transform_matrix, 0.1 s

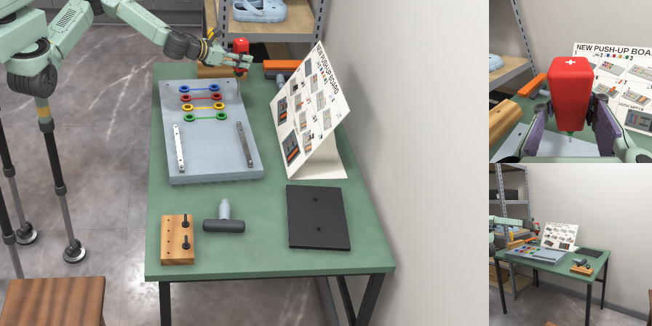R 723 438 238, 62 70 -34, 75 -66 0, 41. Base. Camera 1365 -1124 1197, -28 71 -64, 91 41 6
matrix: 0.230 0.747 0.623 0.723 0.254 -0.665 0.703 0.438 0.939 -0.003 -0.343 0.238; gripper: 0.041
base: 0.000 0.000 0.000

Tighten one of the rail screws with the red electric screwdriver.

matrix: 0.288 0.550 0.784 0.751 0.186 -0.835 0.517 0.385 0.939 -0.003 -0.343 0.234; gripper: 0.032
